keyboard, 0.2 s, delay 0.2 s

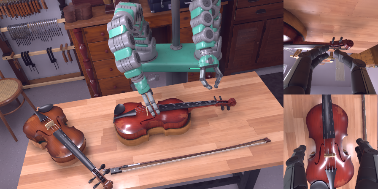R -35 814 835, 34 94 -6, 11 -10 -99, 126, tips 0 -75 145, 12 74 147, -12 73 147. L 252 832 934, 10 74 -67, 99 1 16, 13, tips 0 18 145, 12 -12 146, -12 -13 146. Camera 969, -7 67 74, 99 11 0

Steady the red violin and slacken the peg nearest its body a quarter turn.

L> d1 x1
